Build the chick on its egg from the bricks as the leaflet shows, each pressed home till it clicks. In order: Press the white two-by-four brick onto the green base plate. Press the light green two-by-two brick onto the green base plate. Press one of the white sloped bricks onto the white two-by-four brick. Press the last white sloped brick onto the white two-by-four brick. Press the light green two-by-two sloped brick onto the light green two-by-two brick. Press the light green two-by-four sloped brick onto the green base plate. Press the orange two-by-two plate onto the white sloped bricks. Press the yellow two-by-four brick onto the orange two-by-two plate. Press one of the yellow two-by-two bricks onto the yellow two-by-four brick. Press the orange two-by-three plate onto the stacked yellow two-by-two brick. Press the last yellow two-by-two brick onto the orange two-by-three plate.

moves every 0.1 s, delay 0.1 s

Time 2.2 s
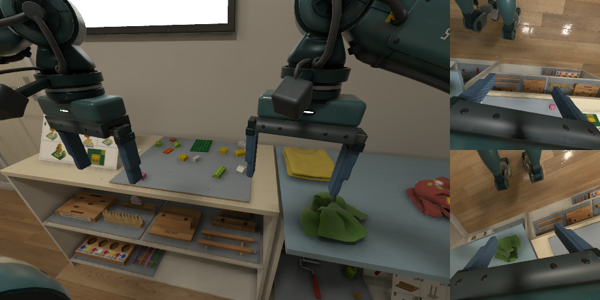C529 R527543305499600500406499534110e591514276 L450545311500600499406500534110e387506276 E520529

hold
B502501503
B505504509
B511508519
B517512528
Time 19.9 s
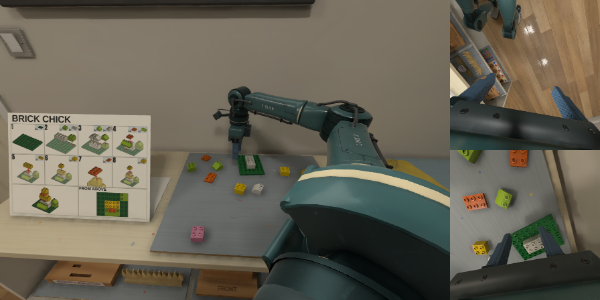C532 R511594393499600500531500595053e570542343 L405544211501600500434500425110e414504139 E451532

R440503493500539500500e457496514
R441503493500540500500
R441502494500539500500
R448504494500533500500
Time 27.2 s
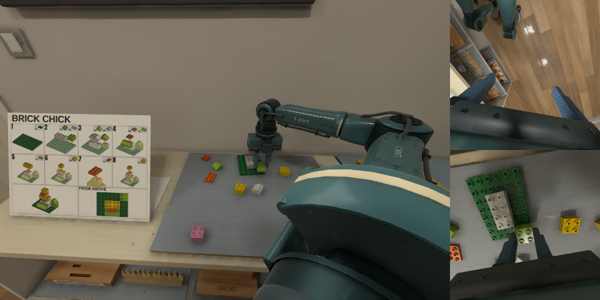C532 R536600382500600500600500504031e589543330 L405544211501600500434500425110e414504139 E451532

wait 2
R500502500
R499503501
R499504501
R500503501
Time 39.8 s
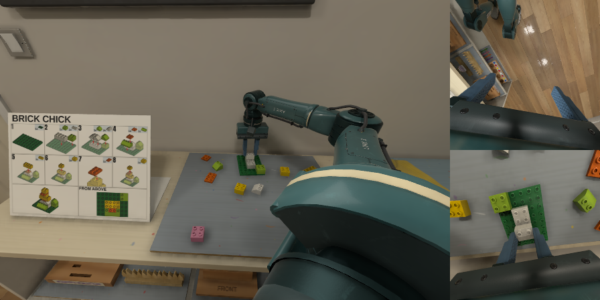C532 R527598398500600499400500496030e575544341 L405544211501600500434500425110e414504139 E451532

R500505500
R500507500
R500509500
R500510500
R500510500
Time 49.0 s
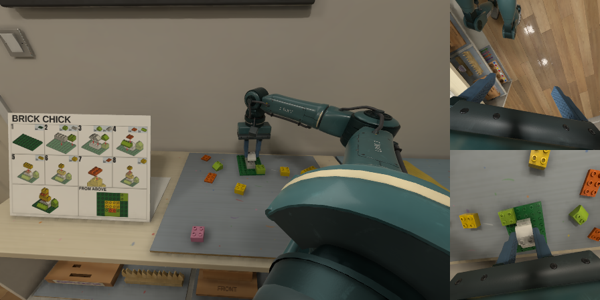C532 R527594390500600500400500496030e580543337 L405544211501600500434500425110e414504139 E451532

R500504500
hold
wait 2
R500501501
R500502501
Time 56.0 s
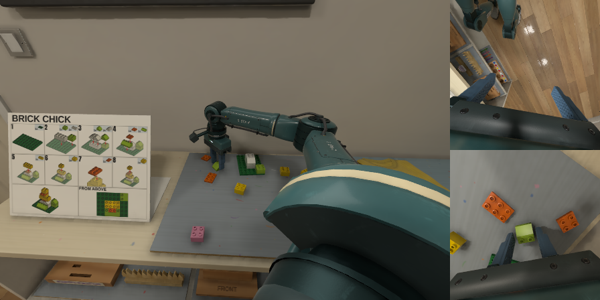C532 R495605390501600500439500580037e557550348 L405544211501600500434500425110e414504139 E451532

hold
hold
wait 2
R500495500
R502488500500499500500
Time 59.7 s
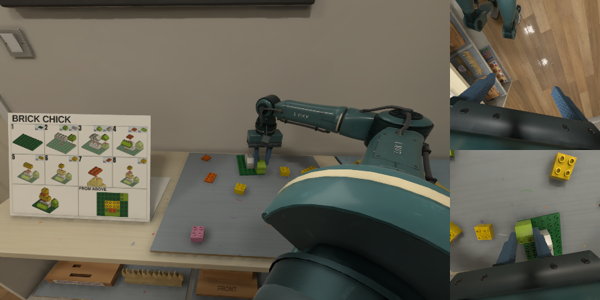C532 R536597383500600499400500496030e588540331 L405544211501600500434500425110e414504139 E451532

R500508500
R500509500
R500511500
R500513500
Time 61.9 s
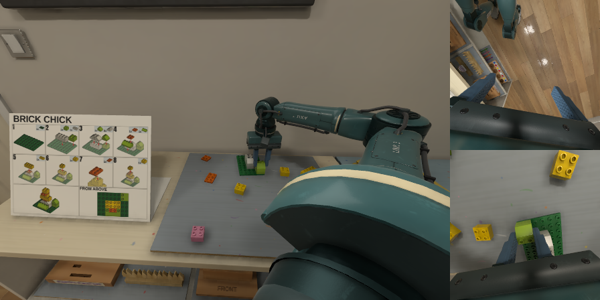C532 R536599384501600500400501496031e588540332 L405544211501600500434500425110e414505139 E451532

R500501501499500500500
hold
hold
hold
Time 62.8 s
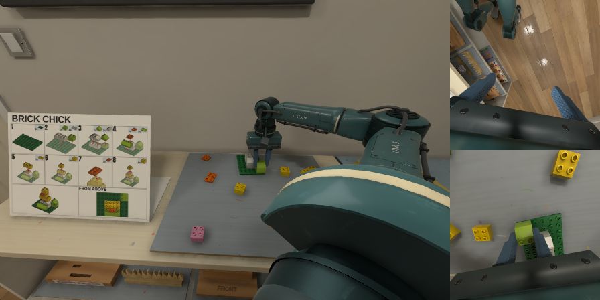C532 R536599383502600499400501496030e588540331 L405544211501600500434500425110e414504139 E451532

hold
hold
hold
hold
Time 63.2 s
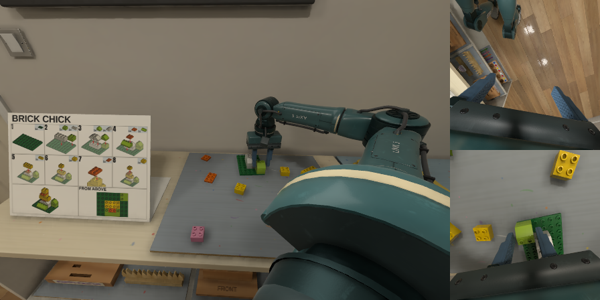C532 R536599383502600499400502496044e588540331 L405544211501600500434500425110e414504139 E451532

hold
R500494500
R500487500
R501479498
R503476495500501500540
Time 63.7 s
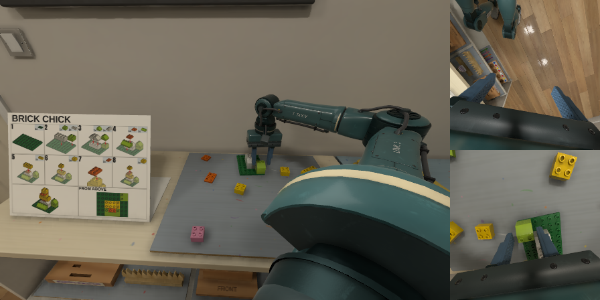C532 R536596383501600499400501496044e588540331 L405544211501600500434500425110e414504139 E451532

R505482490500508500540
R508492485500518500539
R511499478500527500500
R514502474500533499500
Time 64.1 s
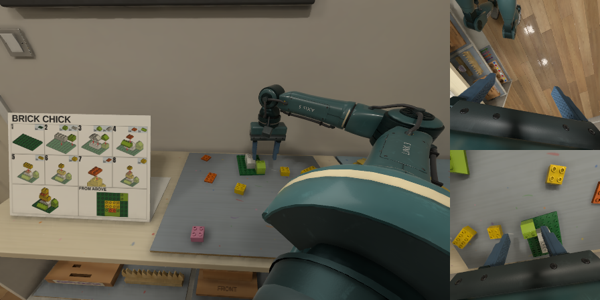C532 R538589379501600499400501508065e591539328 L405544211501600500434500425110e414504139 E451532

R516504472500537499500
R515505471500538500500e518491474
R515505470500539500500e518492472
R515505470500539500500e517492471
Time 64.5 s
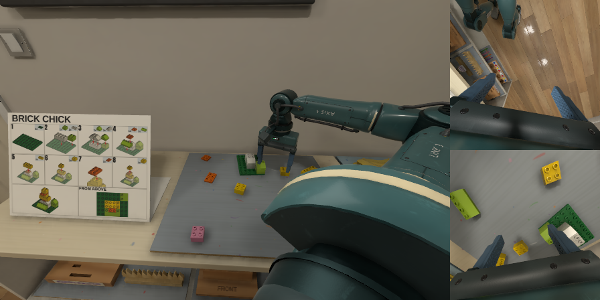C532 R544590368501600499417501556086e599534318 L405544211501600500434500425110e414504139 E451532

R516504471500539500500e515492471
R516505471500538500500e514491469
R515505471500538500500e512492469
R515505471500538499500e510493470
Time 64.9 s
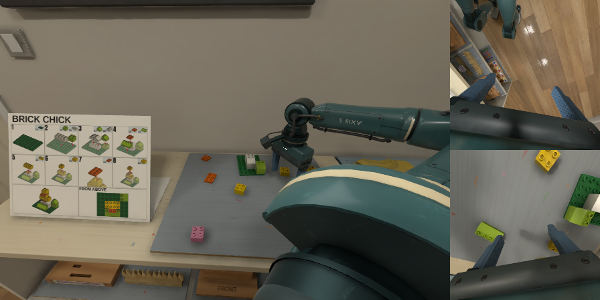C532 R550593355500600500460501592086e605531305 L405544211501600500434500425110e413505139 E451532

R515504472500538500500 L500500500
R514504473500535500500
R512505477500528500500
R510507481500520500500
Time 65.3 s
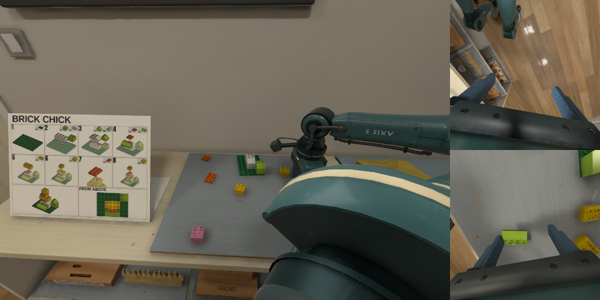C532 R557595343500600500513500599086e609527292 L405544211501600500434500425110e413505139 E451532

R508511485500511500500
R506514488
R503512494e501503496
R501508498
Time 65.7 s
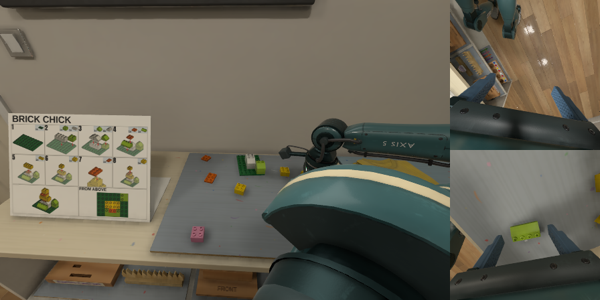C532 R560599337500600500531500595086e610525284 L405544211501600500434500425110e413505139 E451532

R500504500
hold
hold
R502502501
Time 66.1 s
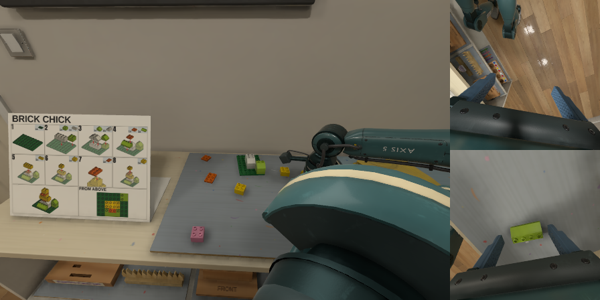C532 R560601336500600500531500595086e611526284 L405544211501600500434500425110e413505139 E451532

R504504501
R504506500
R503507500500501500460
R501507500500500500460
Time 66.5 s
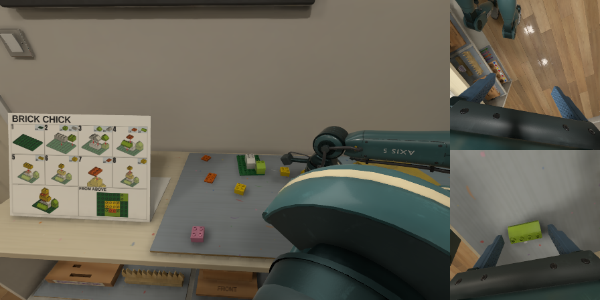C532 R562603336500600500531500595086e611526284 L405544211501600500434500425110e413505139 E451532

R500506500500500500460
R500504500500500500460
R500501500500500500460
R500500500500500500490
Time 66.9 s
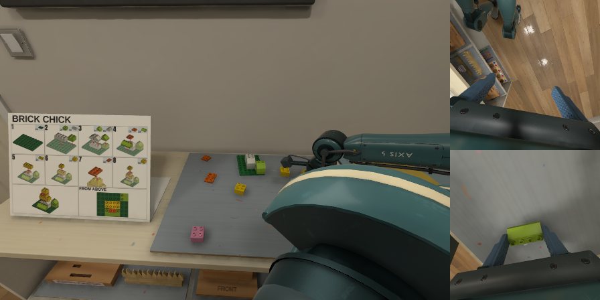C532 R562605336500600500531500595063e611526285 L405544211501600500434500425110e414505139 E451532

R500500500500500500490
R500500500500500500490
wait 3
R500494500
R499488502
R493482509500499500500
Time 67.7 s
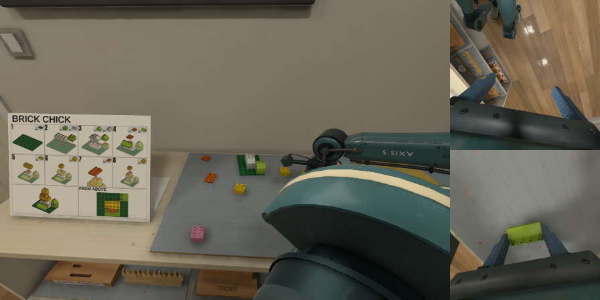C532 R562603336500600500531500595062e610526284 L405544211501600500434500425110e413505139 E451532

R486480519500497500500
R477481532500494500500e493509540
R469483543500492500500e487514555
R464484549500491500500e481514560
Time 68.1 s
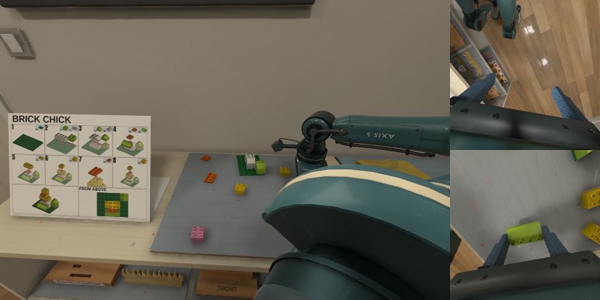C532 R555596346500600500526500597062e609527293 L405544211501600500434500425110e413505139 E451532

R463484549500490500500e476516558
R462484549501490501500
R462484550501490501500
R463484551501490500500
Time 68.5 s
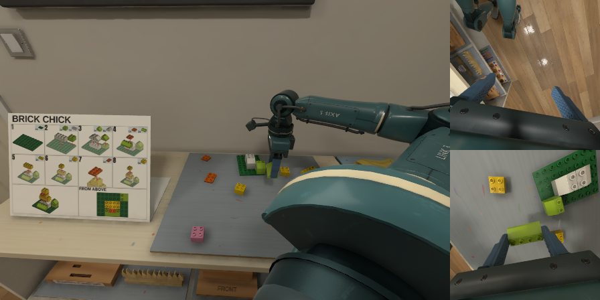C532 R539589367499600500512500599062e599534317 L405544211501600500434500425110e413505139 E451532

R463484550501490500500
R465486547501491500500
R469490541501493500500
R478500530502496500500
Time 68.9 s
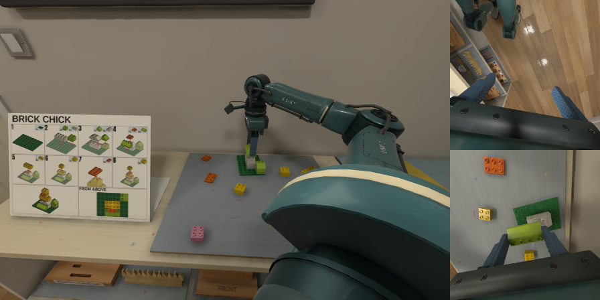C532 R524582387499600499498501600062e581542337 L405544211501600500434500425110e413505138 E451532

R487510520
R495517511
R498519504
R500516500
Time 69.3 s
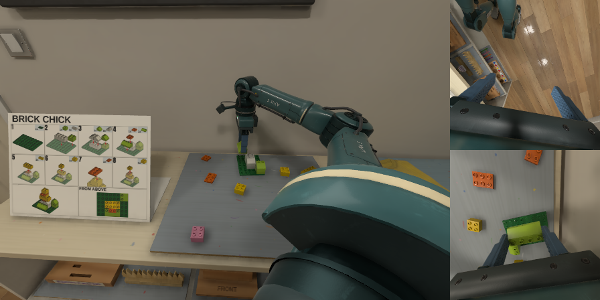C532 R519587394499600500496500600062e572546343 L405544211501600500434500425110e413505138 E451532

R501510499500500500500
R501504500
hold
hold
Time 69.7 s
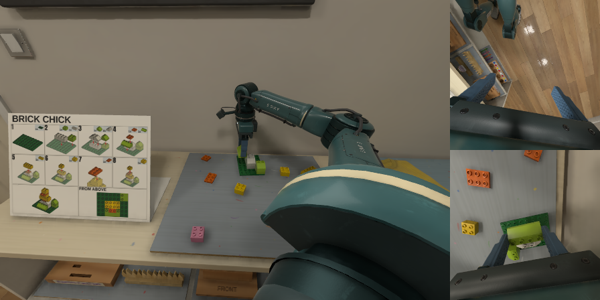C532 R519591394499600500496500600062e572546342 L405544211501600500434500425110e413505139 E451532

hold
R501504499
R501509498
R501514498
R500518499
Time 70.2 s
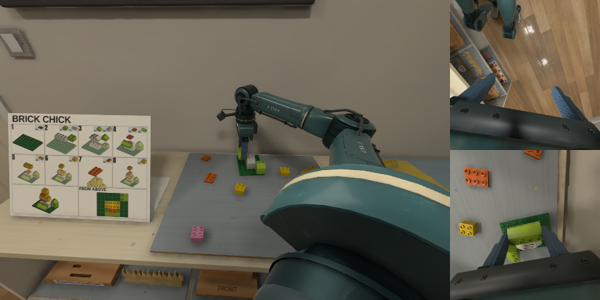C532 R519593394499600501496499600062e573546342 L405544211501600500434500425110e413505139 E451532

R500520500
R500519500
R500511500
R500504500
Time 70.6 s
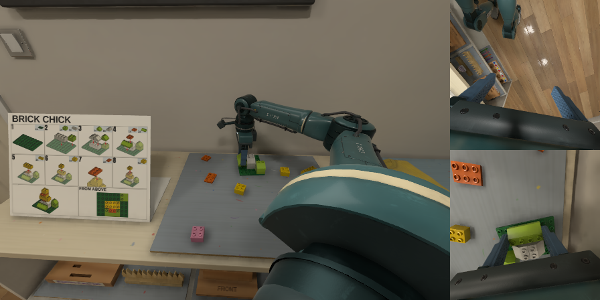C532 R519601394499600500496499600062e573547342 L405544211501600500434500425110e413505139 E451532

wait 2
R501500500
R501502500
R501503500
R501503500
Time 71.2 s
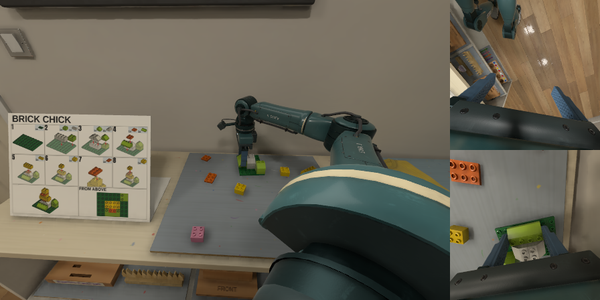C532 R519601394499600501496499600062e574548342 L405544211501600500434500425110e413505139 E451532

R501503500
R501503500
R501503500
R500504500500500499500
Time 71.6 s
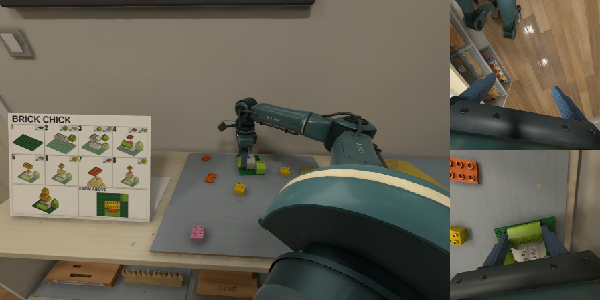C532 R520603394499600501496499600062e574548341 L405544211501600500434500425110e413505139 E451532

R500506500
R500508500
R500510500
R500512500
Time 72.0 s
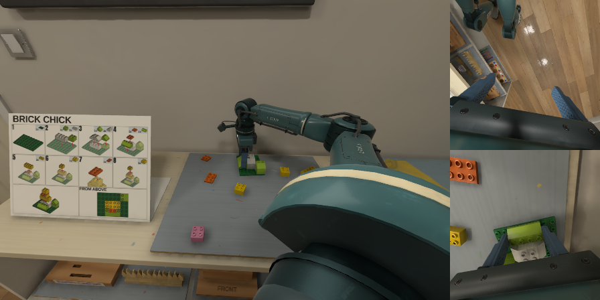C532 R520603394500600501496499600062e573548342 L405544211501600500434500425110e413505139 E451532

R500513500
R500515500
R500517500
R500517500
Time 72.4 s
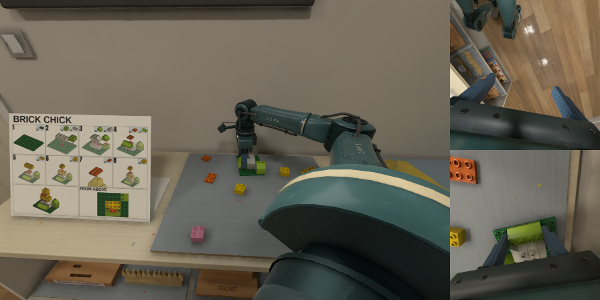C532 R520604395499600501496499600063e574548342 L405544211501600500434500425110e413505139 E451532

R500518500
R500520500
R500520500
hold
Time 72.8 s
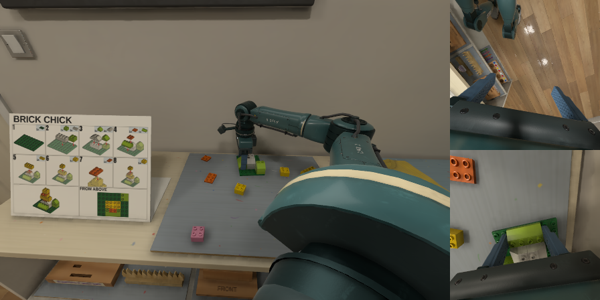C532 R520605395499600501496499600063e573548342 L405545211501600500434500425110e413505139 E451532

hold
R500509500
R500502500500501499514
R500500500
hold
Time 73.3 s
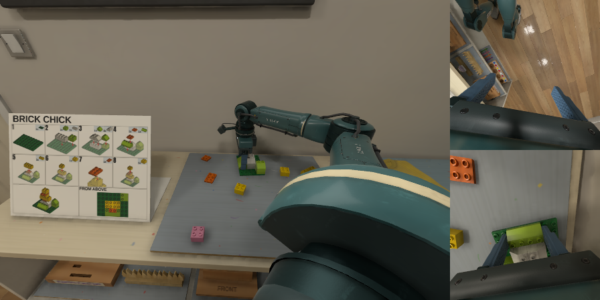C532 R520605394500600501496499600067e573548342 L405544211501600500434500425110e413505139 E451532

R500499500500500500500
hold
hold
hold
R500494500
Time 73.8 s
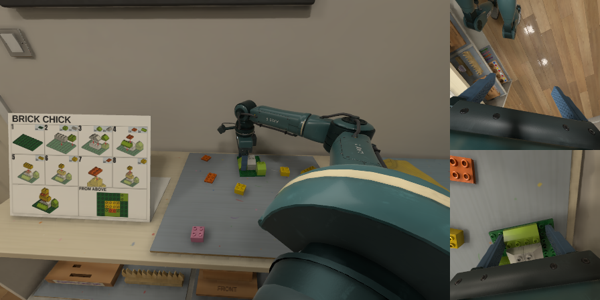C532 R520605394500600501496499600077e573548342 L405544211501600500434500425110e413505139 E451532

R500488500
R500479500
R498473501500499500477
R491476503500495499500
